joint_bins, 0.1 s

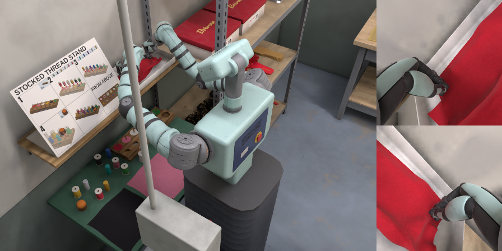R joints 61 14 10 76 48 -120 43, 631 -233 438, 3 0 -100, 100 2 3, 0, tips 12 40 104, 18 38 104, 4 38 105. L joints 90 13 -56 53 75 -95 84, 621 -44 438, 3 0 -100, -100 0 -3, 0, tips 11 -39 104, 18 -40 105, 4 -37 105. Torso joints 401. Base. Camera -525 885 1544, 45 -55 -71, -79 -62 -2

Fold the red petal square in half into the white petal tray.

132 128 130 123 130 123 130 1 127 118 134 130 136 133 127 136 131 130 128 130 126 132 125 128 0 126 138 134 129 119 132 128 120 131 128 128 128 128
